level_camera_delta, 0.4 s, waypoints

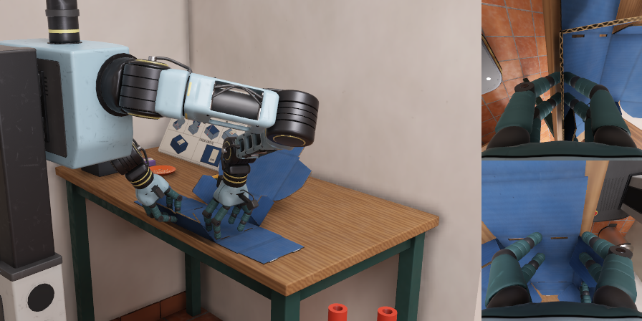R -39 573 1380, -17 97 20, -76 0 -65, 57, tips 19 -36 131, 19 37 131, -19 36 131, -19 -36 131. L -186 569 1450, 43 82 37, 63 -57 53, 0, tips 19 7 130, 19 -5 130, -19 -4 130, -19 8 130. Base. Camera 611, 0 28 96, 100 0 0

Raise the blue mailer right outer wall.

R567491423500500500499t500500501i500499499m500500500r500499500 L501500499500500500501t500477487i500533475m500534474r500469478 B500500500
